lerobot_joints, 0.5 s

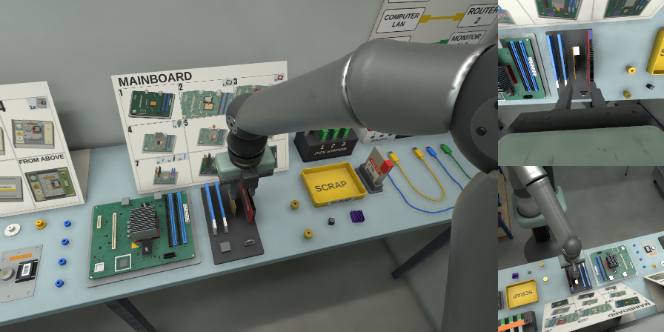R joints -8 25 12 110 -7 46 22, 493 146 113, 0 0 -100, 3 -100 0, 33. Torso joints 503. Base. Camera 135 258 668, 60 -20 -78, -24 -97 6
{"j1.pos": -8.1, "j2.pos": 24.5, "j3.pos": 11.9, "j4.pos": 109.7, "j5.pos": -6.5, "j6.pos": 46.3, "j7.pos": 21.5, "grip.pos": 30, "t1.pos": 503.0, "forward.pos": 0.0, "left.pos": 0.0, "turn_left.pos": 0.0}

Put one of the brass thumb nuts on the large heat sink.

{"j1.pos": 4.1, "j2.pos": 24.4, "j3.pos": 9.4, "j4.pos": 115.7, "j5.pos": -6.3, "j6.pos": 40.3, "j7.pos": 6.3, "grip.pos": 30, "t1.pos": 503.0, "forward.pos": -0.1, "left.pos": 0.0, "turn_left.pos": 0.0}
